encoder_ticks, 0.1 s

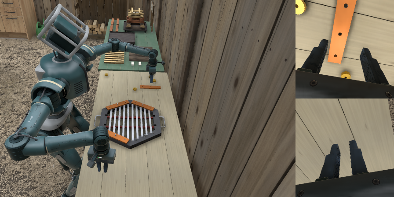R joints 98 88 -94 110 -88 93 -69, 365 -444 140, -1 1 -100, -100 -1 1, 18. L joints 81 67 -84 78 87 -87 21, 488 465 85, 1 -1 -100, 17 -99 1, 56. Torso joints 374. Base. Camera 584 -1095 1037, -6 81 -59, 99 12 7
3161,3048,974,3298,1045,3110,1269,18,2966,2807,1096,2936,3043,1063,2287,56,374,0,0,2048

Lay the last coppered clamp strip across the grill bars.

3161,3049,974,3298,1045,3110,1268,18,2926,2800,1089,2915,3032,1104,2281,50,374,0,0,2048
